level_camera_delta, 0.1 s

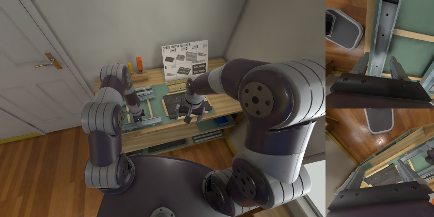R 120 558 318, 0 100 0, -99 0 15, 94. L -162 811 438, 0 100 1, -24 -1 97, 59. Base. Camera 891, 0 83 56, 100 0 0

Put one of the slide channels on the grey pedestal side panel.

R500500500 L499519499
